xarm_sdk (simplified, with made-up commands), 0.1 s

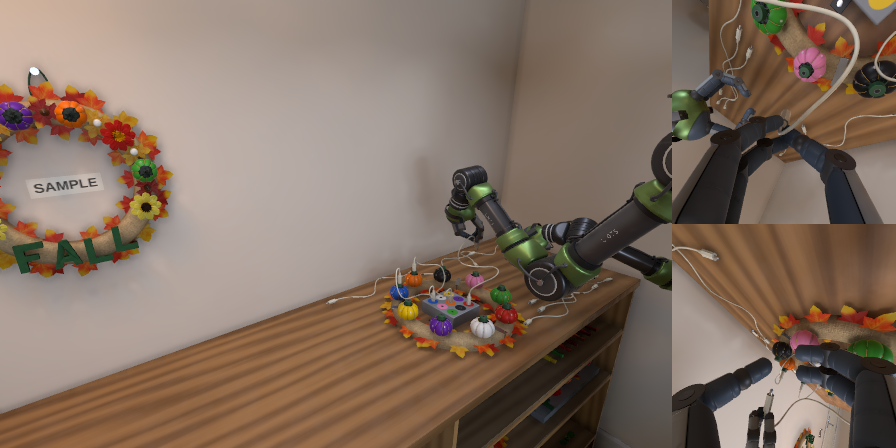R 543 14 134, 58 43 -69, -81 37 -45, 22, tips 0 -20 130, 12 19 131, -12 19 130. L 605 108 208, -10 -55 -83, 81 45 -39, 0, tips 0 5 145, 12 -9 147, -12 0 144. Base. Camera -93 1071 630, 81 -49 -31, -53 -85 -3
right.set_servo_cartesian([542.8, 14.3, 134.1, -146.7, 34.2, -94.3])
right.set_gripper_position(148)
right.move_thumb(0.0, -20.2, 129.7)
right.move_index(11.5, 19.1, 130.6)
right.move_middle(-11.5, 18.6, 130.2)
left.set_servo_cartesian([605.3, 108.1, 208.0, -154.7, 23.5, 129.6])
left.set_gripper_position(0)
left.move_thumb(0.0, 4.6, 144.5)
left.move_index(11.5, -9.2, 146.9)
left.move_middle(-11.5, -0.3, 144.2)
base.move(0.0, 0.0, 0.0)

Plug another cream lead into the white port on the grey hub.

right.set_servo_cartesian([501.4, 17.4, 119.1, -156.0, 24.5, -94.3])
right.set_gripper_position(151)
right.move_thumb(0.0, -20.2, 129.8)
right.move_index(11.5, 19.0, 130.7)
right.move_middle(-11.5, 18.8, 129.9)
left.set_servo_cartesian([552.7, 135.1, 212.1, -161.6, 18.0, 118.9])
left.move_thumb(0.0, -17.4, 131.0)
left.move_index(11.5, 11.8, 136.9)
left.move_middle(-11.5, 12.7, 137.2)
base.move(0.1, -0.1, 0.0)
